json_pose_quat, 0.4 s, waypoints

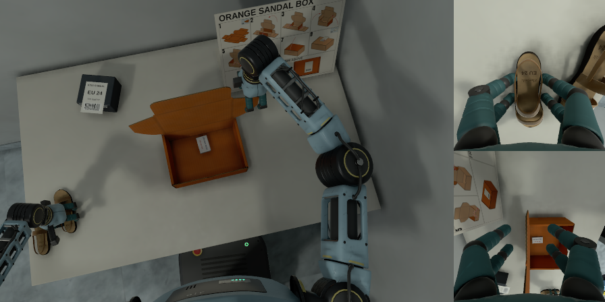R 595 -150 265, 0 0 -100, -99 -11 0, 56, tips 19 -36 131, 19 36 132, -19 37 131, -19 -36 131. L 340 496 17, 0 0 -100, -25 97 0, 34, tips 19 24 131, 19 -26 131, -19 -30 131, -19 28 131. Base. Camera 251 -38 1118, 22 -3 -98, -13 -99 0
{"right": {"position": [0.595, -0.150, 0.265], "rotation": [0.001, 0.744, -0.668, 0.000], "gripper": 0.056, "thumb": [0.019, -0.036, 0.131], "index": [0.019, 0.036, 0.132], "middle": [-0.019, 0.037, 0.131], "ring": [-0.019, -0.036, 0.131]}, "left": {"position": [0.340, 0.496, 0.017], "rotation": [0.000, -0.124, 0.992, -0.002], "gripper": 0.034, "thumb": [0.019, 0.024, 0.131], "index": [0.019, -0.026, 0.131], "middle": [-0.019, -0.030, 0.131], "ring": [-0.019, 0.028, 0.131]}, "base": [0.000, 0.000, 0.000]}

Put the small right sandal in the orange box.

{"right": {"position": [0.595, -0.151, 0.265], "index": [0.019, 0.036, 0.131], "middle": [-0.019, 0.036, 0.131]}, "left": {"position": [0.339, 0.496, 0.017], "gripper": 0.014, "thumb": [0.019, 0.011, 0.128], "index": [0.019, -0.009, 0.126], "middle": [-0.019, -0.012, 0.127], "ring": [-0.019, 0.011, 0.127]}}
